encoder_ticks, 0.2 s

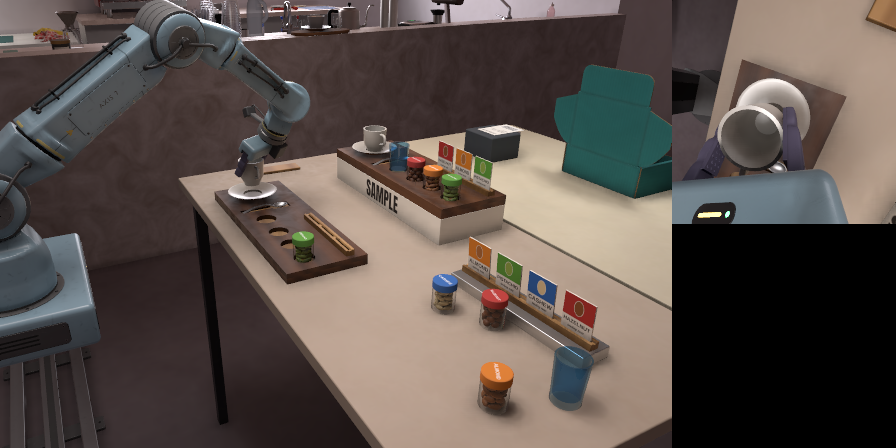R joints -6 50 14 79 3 74 42, 599 241 93, -27 46 -85, 86 51 0, 57. Torso joints 526. Base. Camera 181 -1025 542, 40 81 -42, 89 -45 0
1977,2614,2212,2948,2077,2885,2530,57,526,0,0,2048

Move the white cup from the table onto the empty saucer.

1976,2627,2211,2951,2084,2867,2529,52,526,0,0,2048
